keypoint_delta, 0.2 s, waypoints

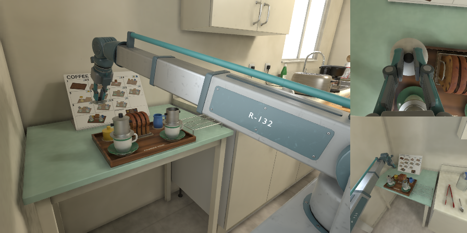R -322 194 817, -34 86 37, 74 0 67, 14. Base. Camera 398, 0 33 95, 100 -1 0

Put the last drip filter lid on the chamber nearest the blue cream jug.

R575494495511500508500500496 B500500500
